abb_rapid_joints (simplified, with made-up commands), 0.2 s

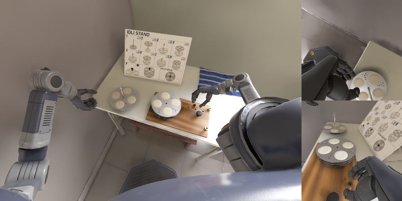R joints 90 50 -81 61 98 -82 -56, 375 -407 68, -25 43 -87, 87 50 0, 31, tips 15 24 125, 21 70 125, 4 70 125, -13 70 122, -28 72 109. L joints 34 42 -51 92 42 -102 147, 529 132 183, 41 -67 -61, 26 -56 79, 26, tips 15 -26 125, 21 -68 125, 4 -67 125, -13 -68 121, -28 -70 109. Torso joints 643. Base. Camera 99 -24 710, 50 -17 -85, -32 -95 0
T_ROB_R: MoveAbsJ [89.6,50.5,-81.0,61.1,97.8,-82.4,-55.7], v10, fine, tool0;
T_ROB_R: g_MoveTo 30.7;
T_ROB_R: Set_thumb [14.9,24.0,124.6];
T_ROB_R: Set_index [21.1,69.6,125.4];
T_ROB_R: Set_middle [4.1,69.9,125.5];
T_ROB_R: Set_ring [-12.8,70.5,121.7];
T_ROB_R: Set_little [-27.7,72.3,109.2];
T_ROB_L: MoveAbsJ [33.9,41.7,-51.3,92.3,41.5,-102.0,147.1], v10, fine, tool0;
T_ROB_L: g_MoveTo 26.3;
T_ROB_L: Set_thumb [15.1,-26.0,124.6];
T_ROB_L: Set_index [20.5,-67.5,125.3];
T_ROB_L: Set_middle [4.1,-67.1,125.4];
T_ROB_L: Set_ring [-12.5,-68.3,121.2];
T_ROB_L: Set_little [-27.7,-69.8,109.2];
Set_torso [642.8];
Set_base [0.0,0.0,0.0];

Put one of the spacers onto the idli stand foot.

T_ROB_R: MoveAbsJ [88.4,49.7,-80.9,59.9,97.4,-81.6,-56.3], v60, fine, tool0;
T_ROB_R: g_MoveTo 30.5;
T_ROB_R: Set_thumb [15.0,23.9,124.5];
T_ROB_R: Set_index [21.1,69.7,125.4];
T_ROB_R: Set_ring [-12.0,70.8,121.6];
T_ROB_R: Set_little [-27.7,72.8,109.2];
T_ROB_L: g_MoveTo 26.0;
T_ROB_L: Set_thumb [15.2,-26.1,124.6];
T_ROB_L: Set_index [20.5,-67.6,125.2];
T_ROB_L: Set_middle [4.1,-67.0,125.4];
T_ROB_L: Set_ring [-12.5,-67.8,121.7];
T_ROB_L: Set_little [-27.7,-69.4,109.3];
